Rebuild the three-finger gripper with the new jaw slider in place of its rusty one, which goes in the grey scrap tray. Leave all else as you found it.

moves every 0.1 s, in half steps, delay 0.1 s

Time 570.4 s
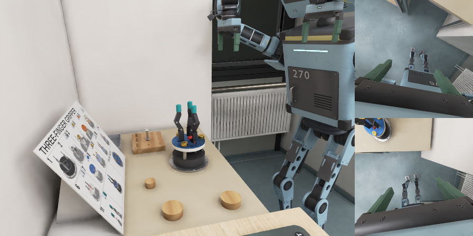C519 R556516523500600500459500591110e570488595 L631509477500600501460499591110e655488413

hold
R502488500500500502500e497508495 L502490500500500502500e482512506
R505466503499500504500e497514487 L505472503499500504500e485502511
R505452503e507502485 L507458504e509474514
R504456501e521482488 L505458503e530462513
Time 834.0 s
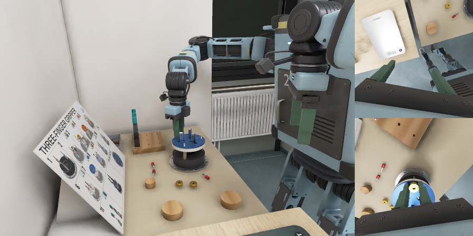C519 R497593462500600501562499579024e524513530 L562550362500600500530500595094e597512296

R500500498500616500500
R500500498500616500500e500500500
R500500498500614500500
R498500498500614500500
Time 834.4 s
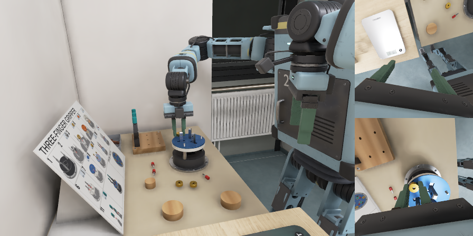C519 R498593462501600500600499493024e524512530 L562550362499600500530500595094e597512296

R498500498500616500500e500500500
R498500498500616500500
R498500498500616500500
R498500498500616500500
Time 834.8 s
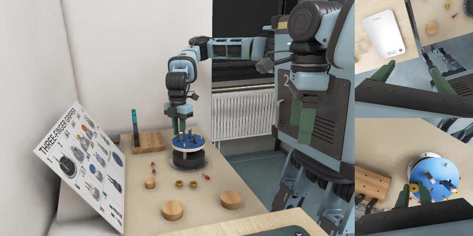C519 R498593462501600500568499427024e524513530 L562550362499600500530500595094e597512296

R498500498500616500500e500498498
R498500498500616500500
R496500499500616500500
R496500499502616500500
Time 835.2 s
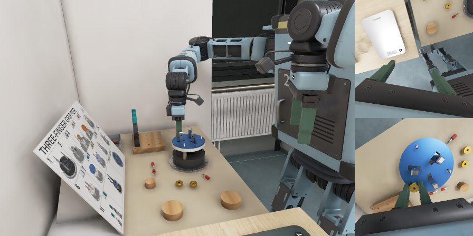C519 R498593461501600499478500403024e524513530 L562550362500600500530500595094e597512296

R498500500502616500500e498498500
R498500500500616502500
R498500500500614502500
R498500500500616500500e500500498
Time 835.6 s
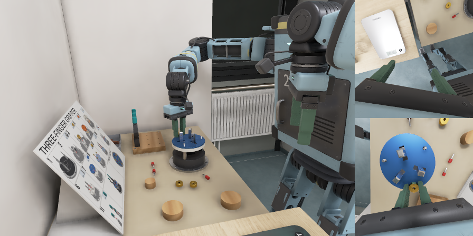C519 R498593461500600499411500454024e524514531 L562550362500600500530500595094e597512296

R498500500500600500515
R498500500500520500508
R498500500500434500500
R500502502500392500500e498496500
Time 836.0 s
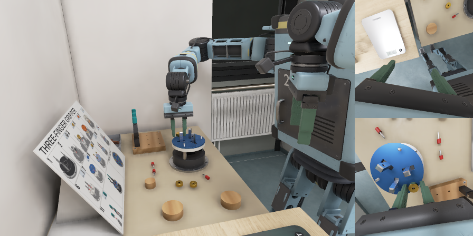C519 R497593461500600500402500479032e524514530 L562550362500600500530500595094e597512296

R502500502500384500500
R502500500500384500500
R500498500500384500500
R500502500500384500500e499494496
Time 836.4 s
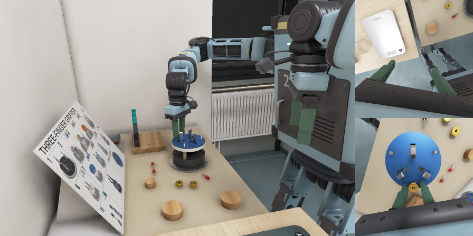C519 R498593461500600500462500408032e524514530 L562550362499600500530500595094e597512296

R500500498500386500500
R500500500500386500500
R500502500500384500500
R500500500500386500500e500496500
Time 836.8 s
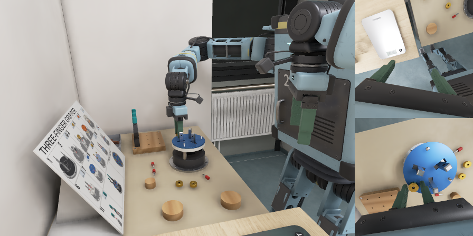C519 R497593461501600500545500411032e524513530 L562550362500600500530500595094e597512296

R500500500500384500500
R500500500500384500500
R500500500500384500500e500496500
R500500500500384500500
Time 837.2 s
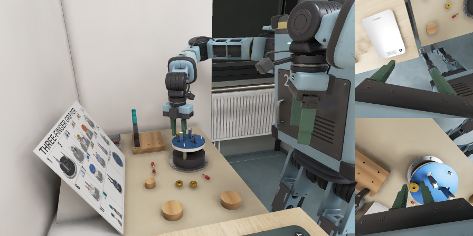C519 R498593461500600500597500477032e524513529 L562550362500600500530500595094e597512296

R500498500500386500500
R500500500500386500500
R500500500500386498500e500494500
R500500500500386498500
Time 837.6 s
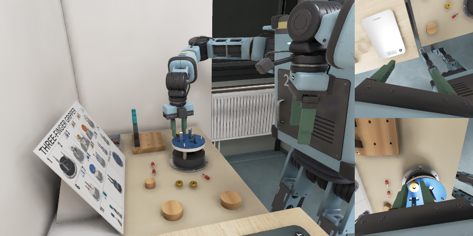C519 R498593461500600501581499559032e524512529 L562550362500600500530500595094e597512296

R498498500500384500500
R500500502500384500500
R500500500500384500500e500494500
R500500500500384500500
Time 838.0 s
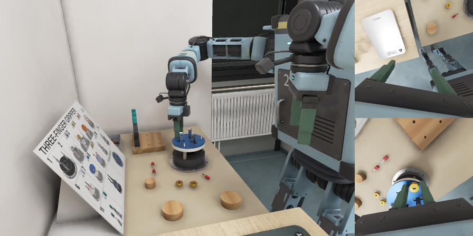C519 R497593461500600501519499598032e524513530 L562550362500600500530500595094e597512296

R500500500500384500500
R500502500500386498500
R500500500500400500484e498496498
R500500500500480500500
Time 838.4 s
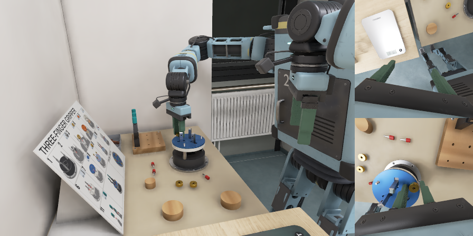C519 R497593461500600500433500574026e524512529 L562550362500600500530500595094e597512296

R500500500500566500500
R500500500500608500500
R500500500500616500500e498498498
R500500500500616500500
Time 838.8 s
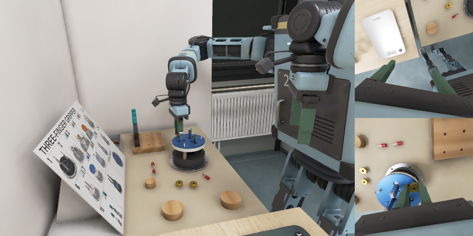C519 R497593461500600500491500600024e524512529 L562550362500600500530500595094e597512296

R500500500500616500500
R500500500500616500500
R500500498500616500500e500498498
R500500498500614500500
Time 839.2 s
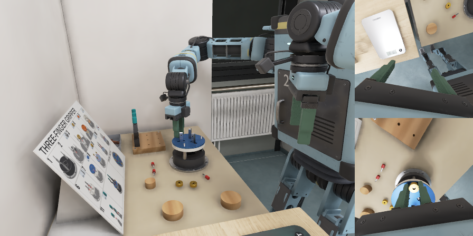C519 R497593462500600500570499571024e524512530 L562550362499600500530500595094e597512296

R500500498500614500500
R500500498500616500500e498500500
R500500498500616500500
R498500498500616500500
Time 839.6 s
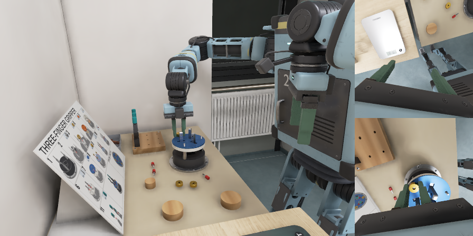C519 R498593462501600500600499493024e524513530 L562551362500600500530500595094e597512296

R498500498500614500500
R498500498500616500500e500498498
R498500498500616500500
R498500498500616500500
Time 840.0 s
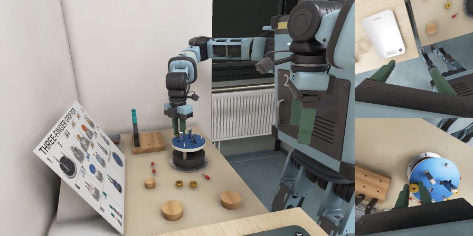C519 R498593462501600500568499427024e524513530 L562550362499600500530500595094e597512296

R497500497500616500500e498500500
R498500500500616500500
R498500500500616500500
R500500500500616500500
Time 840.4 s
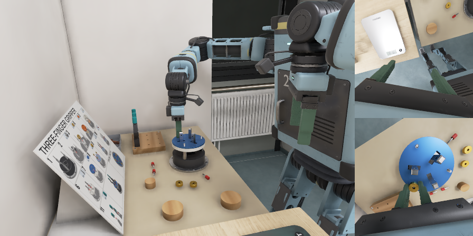C519 R497593461501600499478500402024e524514530 L562550362500600500530500595094e597512296

R500500498500618500500e500498498
R500500498500618500500
R498500498500618500500
R498502500500616500500
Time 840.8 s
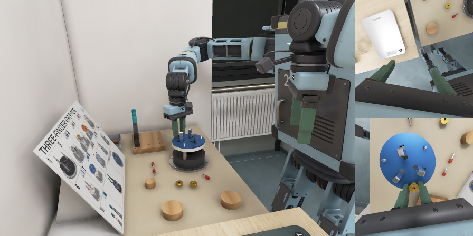C519 R498593461500600499412500453025e524514530 L562550362500600500530500595094e597512296

R498502500500610500500e498498498
R498500500500570500500
hold
hold
